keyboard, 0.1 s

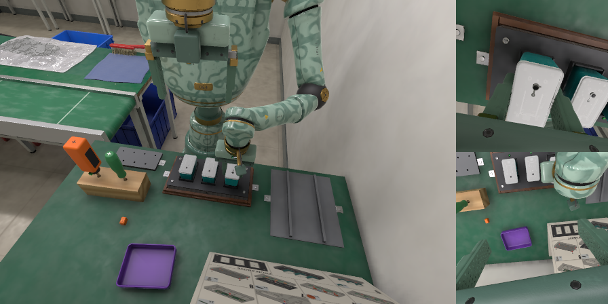R -47 222 325, 0 100 0, 100 0 -2, 110. L 46 546 376, 0 100 1, -99 0 14, 42. Base. Camera 636, 4 76 64, 100 -5 0

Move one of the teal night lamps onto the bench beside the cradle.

L> r2 s19 x10
